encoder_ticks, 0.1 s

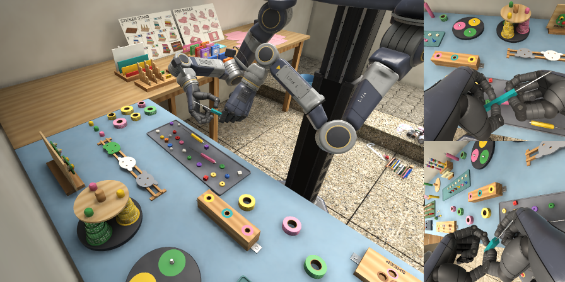R joints 70 34 -62 93 89 -94 49, 415 -158 1005, -37 91 -16, 73 18 -67, 13, tips 17 27 106, 17 67 108, 6 43 75, -10 40 66, -22 39 59. L joints -13 44 -57 100 8 -104 114, 403 -143 991, 5 -53 -85, -85 -46 24, 2, tips 18 -34 106, 19 -57 108, 6 -45 65, -10 -41 58, -22 -41 52. Torso joints 630. Base. Camera 907 356 1444, -53 -58 -62, -74 67 0
2847,2437,1346,3102,3059,981,2607,13,17,27,106,17,67,108,6,43,75,-10,40,66,-22,39,59,1897,2548,1399,3181,2143,867,3346,2,18,-34,106,19,-57,108,6,-45,65,-10,-41,58,-22,-41,52,630,0,0,2048

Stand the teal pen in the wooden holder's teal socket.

2848,2436,1346,3102,3058,981,2607,7,17,32,106,17,62,108,6,43,75,-10,40,67,-21,39,59,1896,2548,1399,3181,2143,867,3346,0,19,-38,105,19,-54,106,7,-45,65,-11,-42,58,-21,-41,53,630,0,0,2048
